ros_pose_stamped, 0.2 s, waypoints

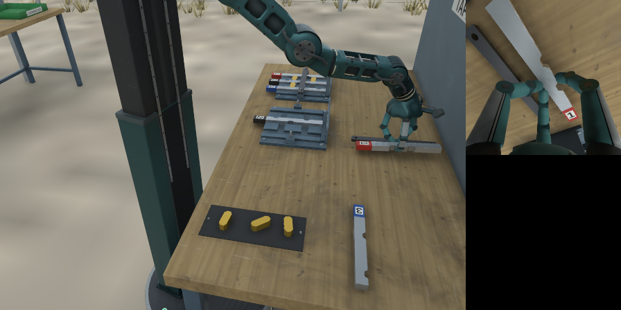R 547 311 37, 2 -6 -100, -65 -76 3, 17, tips 0 -9 147, 27 15 153, -9 5 148. Base. Camera 615 -737 651, -44 70 -56, 86 51 -4
pose: {position: {x: 0.5472, y: 0.3109, z: 0.0374}, orientation: {x: 0.939, y: -0.343, z: 0.021, w: 0.025}}
gripper: {position: 0.0169}
thumb: {thumb_x: 0.0000, thumb_y: -0.0093, thumb_z: 0.1465}
index: {index_x: 0.0265, index_y: 0.0153, index_z: 0.1535}
middle: {middle_x: -0.0089, middle_y: 0.0051, middle_z: 0.1483}
base: {forward: 0.0000, left: 0.0000, turn_left: 0.000}

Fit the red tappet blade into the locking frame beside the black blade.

pose: {position: {x: 0.5483, y: 0.3114, z: 0.0435}, orientation: {x: 0.937, y: -0.346, z: 0.024, w: 0.028}}
gripper: {position: 0.0027}
thumb: {thumb_x: 0.0000, thumb_y: -0.0023, thumb_z: 0.1426}
index: {index_x: -0.0045, index_y: -0.0027, index_z: 0.1365}
middle: {middle_x: 0.0069, middle_y: -0.0037, middle_z: 0.1364}
base: {forward: 0.0001, left: 0.0000, turn_left: 0.000}
